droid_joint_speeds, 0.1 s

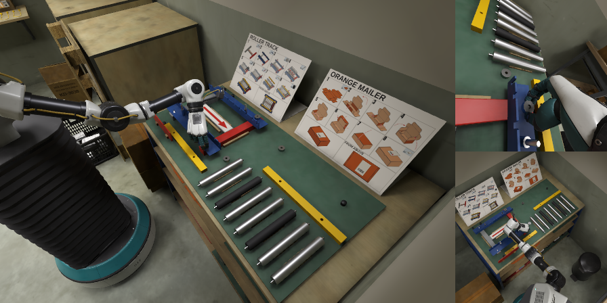R joints 49 23 42 -17 -109 117, 464 -542 60, 0 0 -100, -76 -65 0, 16, tips 10 31 123, 24 63 125, 8 63 125, -10 43 56, -22 42 51. Torso joints 332. Base. Camera -34 -1068 757, 53 43 -73, 58 -81 -6

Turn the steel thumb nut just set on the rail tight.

[0.05, 0.01, -0.08, 0.03, 0.02, 0.04, 0.99, 0.012, 0.001, -0.006, 0.000, -0.006, -0.012, 0.000, 0.000, 0.000, 0.000, 0.000, 0.000, 0.000, 0.000, 0.000, 0.000, 0.000, 0.000, 0.00]
